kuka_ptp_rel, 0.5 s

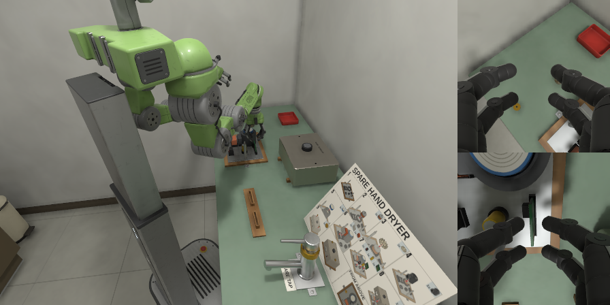R joints -29 18 59 16 37 -114 102, 549 56 107, 0 0 -100, 81 -59 0, 18, tips 19 -17 146, 18 17 146, -18 17 146, -18 -17 146. L joints 20 -11 73 68 38 -103 116, 622 371 321, 69 15 -71, 21 -98 0, 36, tips 19 26 147, 18 -26 147, -18 -26 146, -18 26 147. Torso joints 776. Base. Camera -230 -743 807, 49 65 -58, 76 -64 -8

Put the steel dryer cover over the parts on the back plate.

R: PTP_REL {A1 0.90, A2 -2.19, A3 3.61, A4 1.34, A5 1.03, A6 -3.12, A7 -5.21}
R: GRIP(40.0)
R: SET_thumb({thumb_x 0.0, thumb_y -12.2, thumb_z 0.1})
R: SET_index({index_x 0.0, index_y 12.2, index_z 0.1})
R: SET_middle({middle_x 0.0, middle_y 12.2, middle_z 0.1})
R: SET_ring({ring_x 0.0, ring_y -12.0, ring_z 0.3})
L: PTP_REL {A1 -0.02, A2 -0.08, A3 0.05, A4 0.07, A5 0.00, A6 -0.04, A7 0.03}
L: GRIP(35.7)
